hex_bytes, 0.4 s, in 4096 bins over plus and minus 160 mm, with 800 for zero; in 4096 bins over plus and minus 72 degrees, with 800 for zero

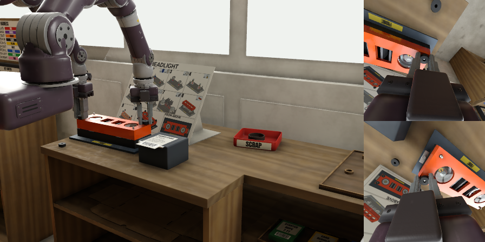R -134 379 1362, 1 100 0, -99 1 -15, 24. L -383 380 1449, 1 100 1, -92 0 39, 22. Base. Camera 470, 0 27 96, 100 1 0

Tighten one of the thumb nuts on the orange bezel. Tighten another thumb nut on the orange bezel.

800800800800800800FFF7FF7FE7F480080181AFF7800800800
